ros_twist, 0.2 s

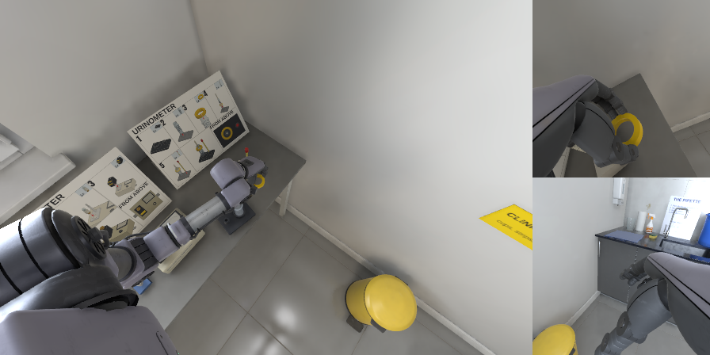R 250 -359 257, 53 1 -84, 32 -93 19, 96, tips 15 -12 123, 26 105 124, 5 106 125, -16 106 122, -40 102 103. L 438 370 135, 3 -9 -100, -95 -31 0, 47, tips 15 -15 124, 23 -76 125, 5 -77 125, -12 -42 57, -28 -40 51. Base. Head 49 64. Camera 201 47 966, 29 34 -90, 76 -65 0

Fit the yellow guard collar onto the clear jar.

right_twist: {linear: {x: 0.000, y: 0.000, z: 0.000}, angular: {x: 0.00, y: 0.00, z: 0.00}}
right_gripper: {position: 0.096}
right_thumb: {thumb_x: 0.000, thumb_y: 0.000, thumb_z: 0.000}
right_index: {index_x: 0.000, index_y: 0.000, index_z: 0.000}
right_middle: {middle_x: 0.000, middle_y: 0.000, middle_z: 0.000}
right_ring: {ring_x: 0.000, ring_y: 0.000, ring_z: 0.000}
right_little: {little_x: 0.000, little_y: 0.000, little_z: 0.000}
left_twist: {linear: {x: -0.204, y: -0.050, z: 0.118}, angular: {x: 0.01, y: 0.00, z: 0.30}}
left_gripper: {position: 0.032}
left_thumb: {thumb_x: 0.000, thumb_y: 0.000, thumb_z: 0.000}
left_index: {index_x: 0.000, index_y: 0.000, index_z: 0.000}
left_middle: {middle_x: 0.000, middle_y: 0.000, middle_z: 0.000}
left_ring: {ring_x: 0.000, ring_y: 0.000, ring_z: 0.000}
left_little: {little_x: 0.000, little_y: 0.000, little_z: 0.000}
cmd_vel: {linear: {x: 0.000, y: 0.000}, angular: {z: 0.00}}
head: {pan: 0.00, tilt: 0.00}
